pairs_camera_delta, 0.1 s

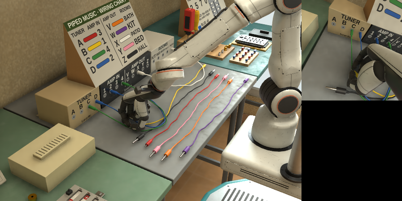R -63 106 1359, -8 94 34, -65 -31 70, 0, tips 25 63 153, 25 94 155, 9 62 103, -14 57 92, -30 56 83. Base. Camera 800, 0 -85 -52

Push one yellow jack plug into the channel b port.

position x=+4 y=+5 z=+3 rotation rx=-0.3 ry=+0.7 rz=-0.5 grip=+1 thumb thumb_x=+1 thumb_y=+4 thumb_z=-2 index index_x=+1 index_y=-6 index_z=-1 middle middle_x=+0 middle_y=+0 middle_z=-5 ring ring_x=+0 ring_y=+0 ring_z=-4 little little_x=+1 little_y=+1 little_z=-4 | base forward=+0 left=+0 turn_left=+0.0
